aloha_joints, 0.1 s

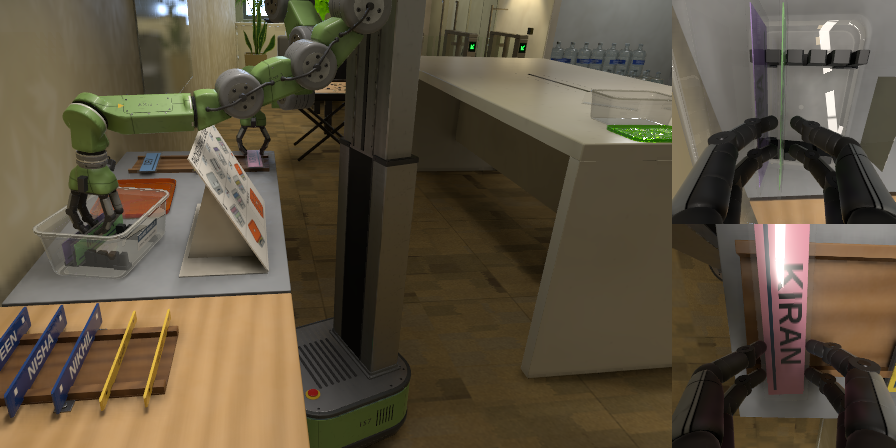R joints 85 -50 72 74 40 -118 -28, 109 -473 892, 0 0 -100, 96 -28 0, 42, tips 18 -26 147, 18 32 146, -18 32 147, -18 -29 147. L joints -9 42 15 32 34 -101 7, 677 94 924, 9 -6 -99, -84 54 -11, 13, tips 19 14 147, 18 -15 147, -18 -15 147, -18 14 147. Torso joints 812. Base. Camera 694 1243 1410, -44 -80 -41, -88 47 3
[-0.150, 0.739, 0.267, 0.557, 0.597, -1.762, 0.122, 0.10, 0.019, 0.014, 0.147, 0.018, -0.015, 0.147, -0.018, -0.015, 0.147, -0.018, 0.014, 0.147, 1.476, -0.872, 1.261, 1.287, 0.701, -2.061, -0.493, 0.34, 0.018, -0.026, 0.147, 0.018, 0.032, 0.146, -0.018, 0.032, 0.147, -0.018, -0.029, 0.147, 0.812, 0.000, 0.000, 0.000]

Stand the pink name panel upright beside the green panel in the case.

[-0.149, 0.740, 0.262, 0.556, 0.594, -1.756, 0.118, 0.10, 0.019, 0.013, 0.147, 0.018, -0.015, 0.147, -0.018, -0.015, 0.147, -0.018, 0.014, 0.146, 1.477, -0.870, 1.255, 1.286, 0.698, -2.054, -0.497, 0.22, 0.018, -0.008, 0.141, 0.018, 0.008, 0.139, -0.018, 0.005, 0.139, -0.018, -0.004, 0.139, 0.825, 0.000, 0.000, 0.000]
